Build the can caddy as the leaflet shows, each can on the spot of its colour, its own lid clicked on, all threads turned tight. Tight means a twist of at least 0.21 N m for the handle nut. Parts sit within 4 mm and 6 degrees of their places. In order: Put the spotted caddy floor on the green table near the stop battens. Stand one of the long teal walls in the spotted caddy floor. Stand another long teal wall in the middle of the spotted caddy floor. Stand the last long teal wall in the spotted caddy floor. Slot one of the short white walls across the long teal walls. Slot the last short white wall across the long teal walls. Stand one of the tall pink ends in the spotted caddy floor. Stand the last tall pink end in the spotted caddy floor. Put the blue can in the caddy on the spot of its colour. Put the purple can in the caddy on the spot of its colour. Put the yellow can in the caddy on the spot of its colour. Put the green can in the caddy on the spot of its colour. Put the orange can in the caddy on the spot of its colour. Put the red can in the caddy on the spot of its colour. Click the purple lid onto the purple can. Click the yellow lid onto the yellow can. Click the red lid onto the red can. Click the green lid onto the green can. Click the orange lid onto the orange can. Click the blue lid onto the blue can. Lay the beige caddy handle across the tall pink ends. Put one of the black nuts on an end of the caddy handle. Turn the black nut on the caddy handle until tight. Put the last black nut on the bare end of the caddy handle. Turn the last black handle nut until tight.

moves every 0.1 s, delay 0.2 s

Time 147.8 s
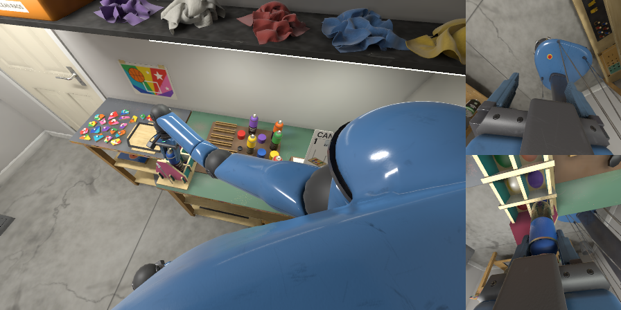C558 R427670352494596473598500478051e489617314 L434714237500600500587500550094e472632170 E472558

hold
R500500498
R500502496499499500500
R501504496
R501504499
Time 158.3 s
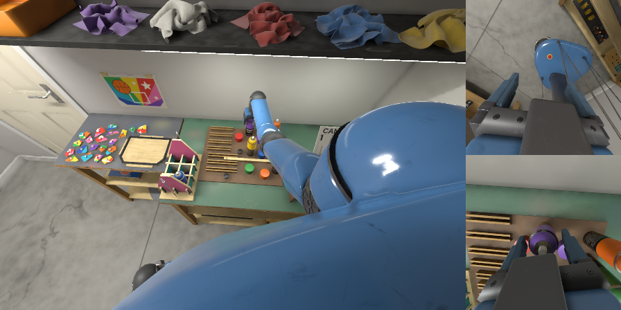C558 R527691429495596527598501518070e536619335 L433714236500600500587500550094e472632170 E472558

R500499500500499499460
R500500500500499499460
R500500500500500500460
hold
R500500500500500500460
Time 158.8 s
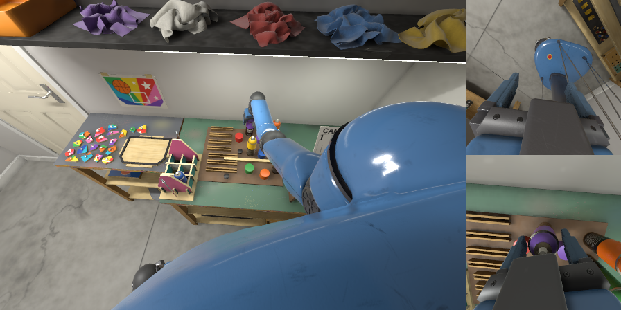C558 R527691429495596527598500518070e536618335 L433714237500600500587500550094e472632170 E472558

R500500499500500500490
R500500499500500500490
R500500500500500500490
hold
hold
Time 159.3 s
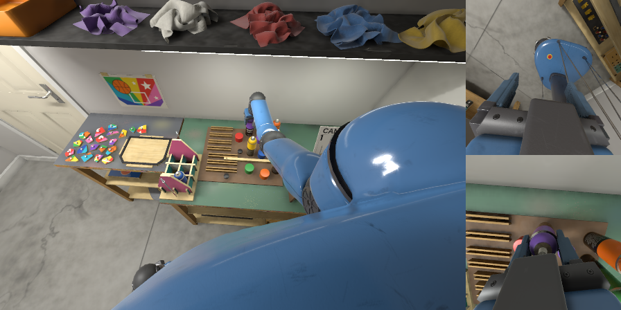C558 R527691429495596527598500518051e536619335 L433714237500600500587500550094e472632170 E472558

hold
hold
R500491499
R499480498
R493470491
R486465481500499500500
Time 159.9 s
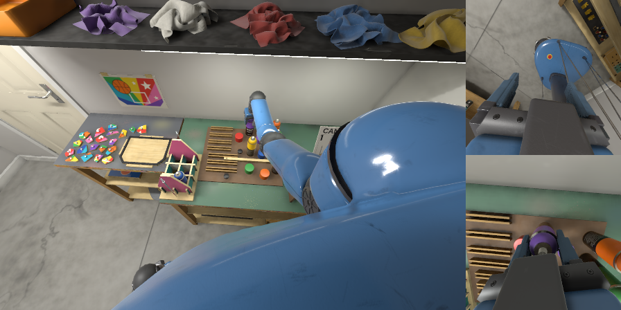C558 R527689428495596527598500518051e536619334 L433714236500600500587500550094e472632170 E472558

R479469470500498500500
R473476463500497500500
R470485459500497500500
R469490458500497500500
R468493458500496500500
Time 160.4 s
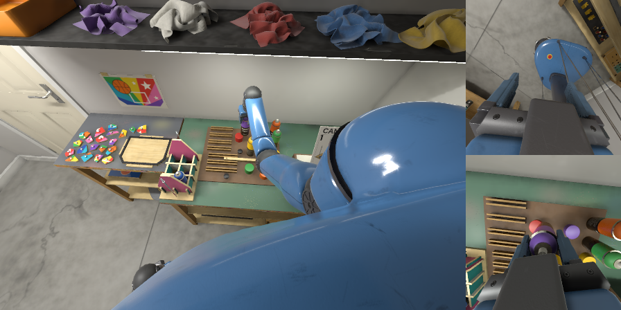C558 R517673414494596527598500522051e533630322 L433714237500600500587500550094e472632170 E472558

R467494458499496500500
R465495459499496501500
R463494461500496501500
R462494463500496500500
R460494464500496500500
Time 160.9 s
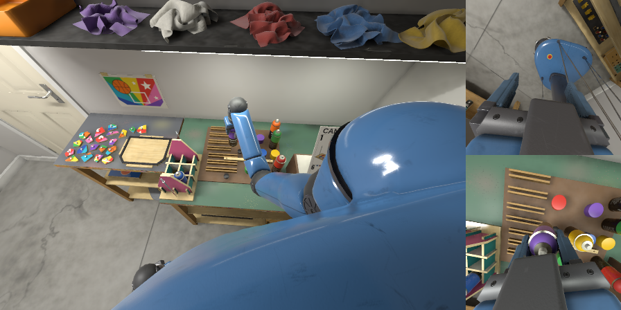C558 R498670391492596527596500528051e528640306 L433714236500600500587500550094e472632170 E472558

R458494466500496500500
R457494469500496500500
R456494471499496500500
R455494472499496501500
R454494474500497501500
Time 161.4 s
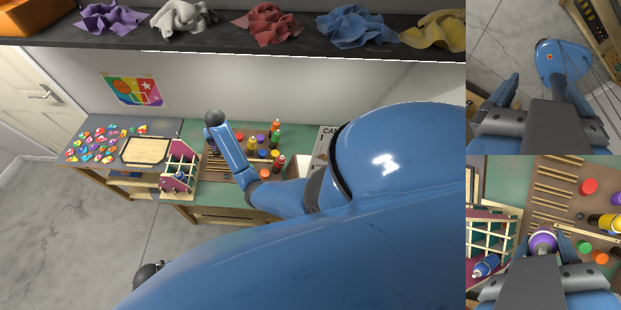C558 R475667373491596526593499536051e522642297 L433714237500600500587500550094e472632170 E472558

R454494475500497500500
R453494476500496500500
R453496477500496500500
R457501479
R464507482500499501500
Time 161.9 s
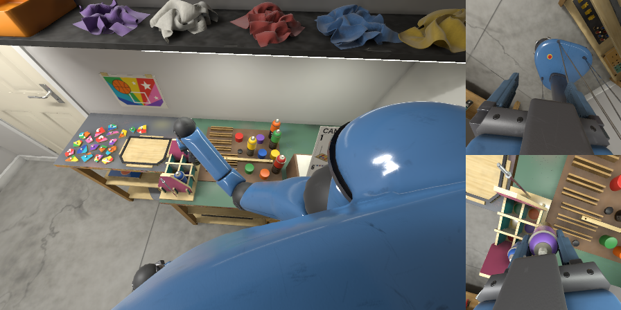C558 R449664359489596525591500542051e511640295 L433714236500600500587500550094e472632170 E472558

R478512489500499501500
R490513495
R497508498
hold
R501499500
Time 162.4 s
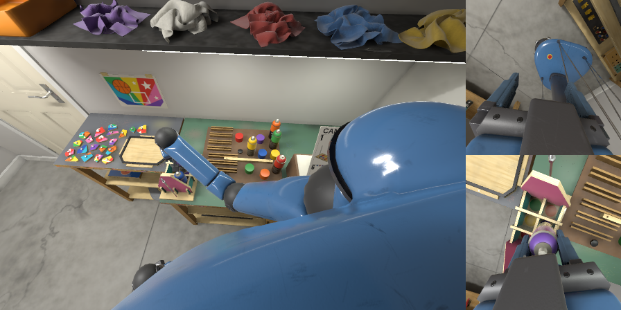C558 R435670352488596525590500544051e504637293 L434714237500600500587500550094e472632170 E472558

hold
hold
R501502500
R501504500
R501505500
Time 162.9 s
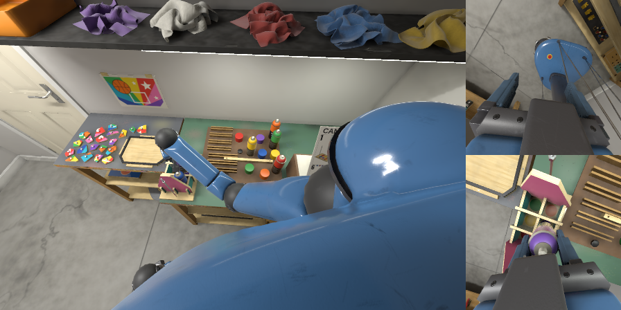C558 R435670352488596525590500544051e504638293 L434714237500600500587500550094e472632170 E472558

R500505500
R500507500
R500508499
R500505499
hold
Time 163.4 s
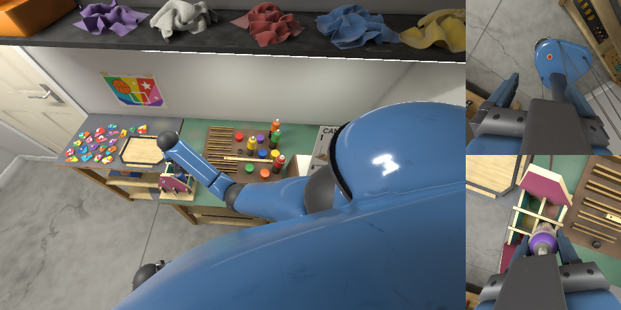C558 R435674352488596525590500544051e505638292 L433714236500600500587500550094e472632170 E472558

hold
R501509500
R501519500
R501524500
R500523500
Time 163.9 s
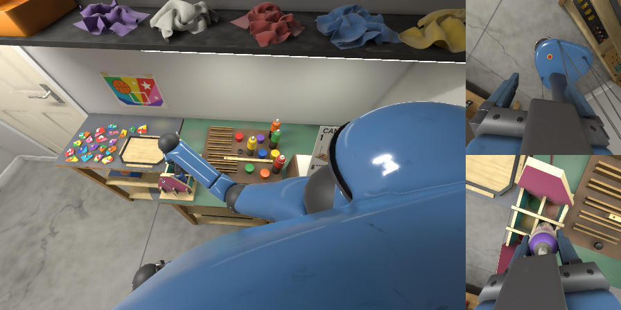C558 R435678352488596525590500544051e505638292 L434714237500600500587500550094e472632170 E472558

R500520499
R500515499
R500509500
R500505500500500500512
hold
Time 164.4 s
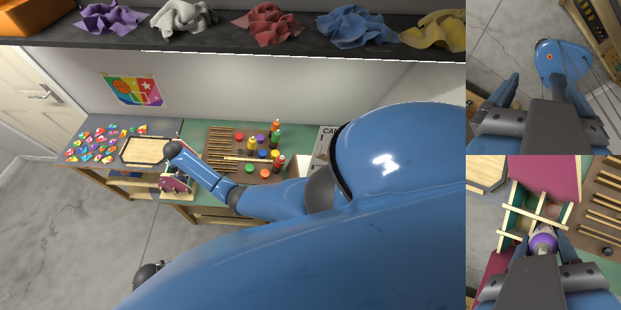C558 R435689352488596525590500544051e507640291 L434714236500600500587500550094e472632170 E472558

hold
hold
hold
R500500500
hold
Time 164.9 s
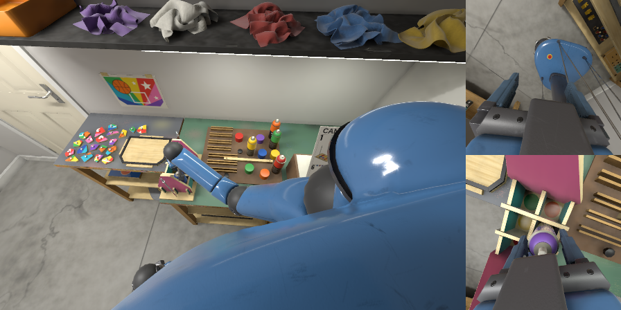C558 R435690352488596525590500544063e507640291 L434714237500600500587500550094e472632170 E472558

hold
R500491500
R500481500
R502470500
R506463502
R516461507500499500500
R528465512500498500507
